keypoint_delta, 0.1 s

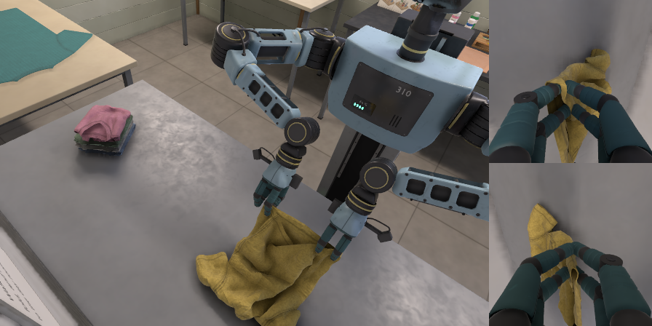R 107 650 440, -30 88 -37, 56 48 68, 0, tips 19 -1 129, 19 6 133, -19 5 133, -19 -7 131. L 253 650 321, -30 88 -36, -57 -47 -68, 0, tips 19 -2 128, 19 -11 133, -19 -4 131, -19 7 130. Base. Camera 787, 6 74 67, 100 -9 0

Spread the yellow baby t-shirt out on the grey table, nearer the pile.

R502504503501500500501500500t500535468i500448436m500449436r500549443 L503504502501500501501500501t500467469i500553439m500546443r500453448 B500500500
